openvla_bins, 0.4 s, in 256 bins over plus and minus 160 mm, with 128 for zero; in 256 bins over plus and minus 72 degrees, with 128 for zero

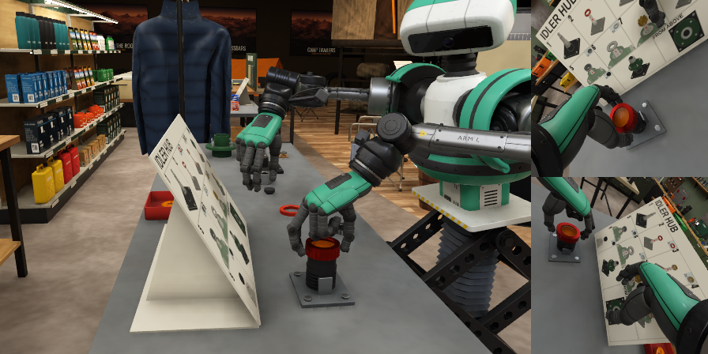R -4 5 910, -1 96 27, -49 23 -84, 62, tips 15 8 125, 23 86 126, 6 85 125, -10 40 66, -21 39 60. L 97 116 745, -3 96 27, 99 -1 15, 62, tips 15 -8 124, 23 -85 125, 7 -85 125, -10 -40 65, -21 -39 58. Base. Camera 1249, 2 -96 -27

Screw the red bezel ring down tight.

128 128 128 128 128 128 165 128 128 128 128 128 128 128 128 128 128 128 128 128 128 128 129 128 129 131 61 109 165 128 128 128 128 128 128 128 128 128 128 128 128 127 128 129 128 128 128
